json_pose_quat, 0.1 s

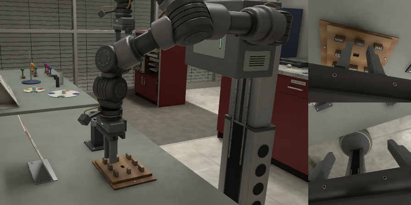R 426 -167 331, 0 0 -100, 0 -100 0, 110. L 598 217 56, 0 0 -100, 7 -100 0, 30. Base. Camera 860 1058 464, -41 -87 -26, -91 42 4
{"right": {"position": [0.426, -0.167, 0.331], "rotation": [0.000, -1.000, 0.000, 0.000], "gripper": 0.110}, "left": {"position": [0.598, 0.217, 0.056], "rotation": [0.000, 0.999, 0.034, -0.001], "gripper": 0.030}, "base": [0.000, 0.000, 0.000]}

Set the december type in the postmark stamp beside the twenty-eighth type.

{"right": {"rotation": [0.000, -1.000, 0.000, -0.001]}, "left": {"position": [0.598, 0.217, 0.052], "rotation": [0.001, 0.999, 0.034, -0.001]}}
